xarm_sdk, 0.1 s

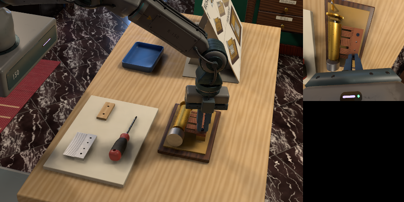R 708 -28 60, -1 -1 -100, 96 28 -1, 8. Base. Camera 824 -1094 898, -20 79 -58, 96 27 4
arm.set_servo_cartesian([708.2, -27.9, 60.1, -179.5, 0.3, 106.2])
arm.set_gripper_position(58)
base.move(0.0, 0.0, 0.0)

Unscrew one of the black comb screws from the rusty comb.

arm.set_servo_cartesian([708.2, -27.9, 59.7, -179.6, -0.3, 136.2])
arm.set_gripper_position(39)
